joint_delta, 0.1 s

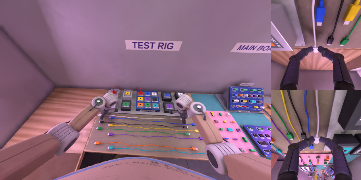R joints 17 11 -8 82 -33 -102 45, 381 -352 841, -2 -34 -94, 99 -12 2, 10, tips 0 -11 145, 0 16 146. L joints 30 5 -35 65 -22 -101 51, 418 260 841, 2 47 -88, -100 0 -2, 10, tips 0 13 146, 0 -14 147. Torso joints 621. Base. Head 0 48. Camera 96 -1 1489, 67 0 -75, 0 -100 0

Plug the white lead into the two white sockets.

R462499531604425489566490t500517492i500471485 L465535493629499468530490t500481491i500530484 B500500500
